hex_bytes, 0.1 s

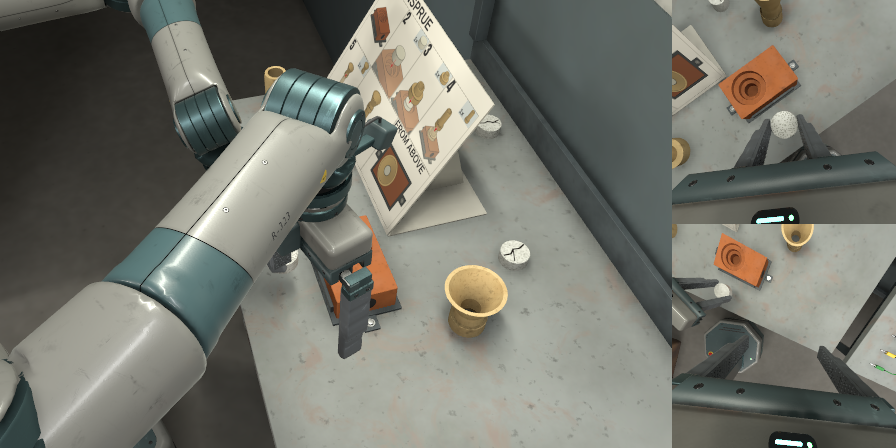R -12 635 431, 0 100 0, 56 0 -83, 128. L -67 838 659, 33 94 -7, -19 0 -98, 48. Camera 942, 2 76 65, 100 -2 0

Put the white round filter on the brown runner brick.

8008008008008008000008DC75A851800800800B07
